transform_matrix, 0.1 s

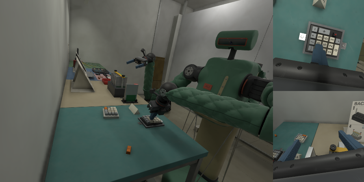R 564 -468 295, 93 13 -35, 18 -98 12, 110. L 626 -55 51, -5 -41 -91, -99 11 0, 0. Base. Camera 1094 442 391, -54 -80 -28, -84 51 15
right matrix: 0.325 0.181 0.928 0.564 0.173 -0.976 0.129 -0.468 0.930 0.118 -0.349 0.295; gripper: 0.110
left matrix: -0.098 -0.994 -0.047 0.626 -0.904 0.108 -0.414 -0.055 0.417 0.002 -0.909 0.051; gripper: 0.000
base: 0.000 0.000 0.000

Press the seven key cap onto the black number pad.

right matrix: 0.324 0.180 0.929 0.564 0.173 -0.976 0.129 -0.468 0.930 0.119 -0.348 0.295
left matrix: -0.098 -0.994 -0.047 0.626 -0.904 0.108 -0.414 -0.055 0.417 0.002 -0.909 0.046
